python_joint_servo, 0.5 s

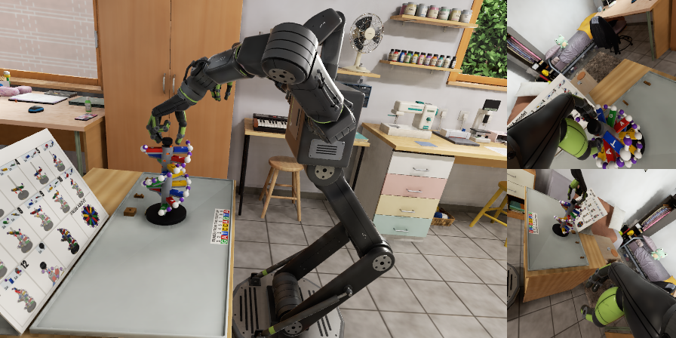R joints 97 90 -69 118 112 -79 -13, 358 -334 307, 0 0 -100, 71 70 -1, 32, tips 15 23 124, 24 70 126, 6 70 125, -10 40 66, -21 39 60. L joints 135 43 -130 116 83 -52 64, 488 166 259, -1 0 -100, -99 16 1, 38, tips 15 -20 124, 24 -73 125, 6 -73 125, -10 -40 66, -21 -39 60. Torso joints 390. Base. Camera 322 1056 547, -9 -92 -37, -99 5 11
right.servo_j([1.686, 1.569, -1.197, 2.058, 1.959, -1.374, -0.222])
right.gripper.move(0.032)
right.move_thumb(0.015, 0.023, 0.124)
right.move_index(0.024, 0.070, 0.126)
right.move_middle(0.006, 0.070, 0.125)
right.move_ring(-0.010, 0.040, 0.066)
right.move_little(-0.021, 0.039, 0.060)
left.servo_j([2.362, 0.758, -2.261, 2.017, 1.450, -0.906, 1.116])
left.gripper.move(0.038)
left.move_thumb(0.015, -0.020, 0.124)
left.move_index(0.024, -0.073, 0.125)
left.move_middle(0.006, -0.073, 0.125)
left.move_ring(-0.010, -0.040, 0.066)
left.move_little(-0.021, -0.039, 0.060)
torso.move(0.390)
base.move(0.000, 0.000, 0.000)

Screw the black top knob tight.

right.servo_j([1.686, 1.569, -1.197, 2.058, 1.959, -1.373, -0.221])
right.move_index(0.024, 0.071, 0.126)
right.move_ring(-0.010, 0.040, 0.065)
right.move_little(-0.021, 0.039, 0.059)
left.servo_j([2.294, 0.416, -2.201, 1.837, 1.585, -1.481, 2.105])
left.gripper.move(0.039)
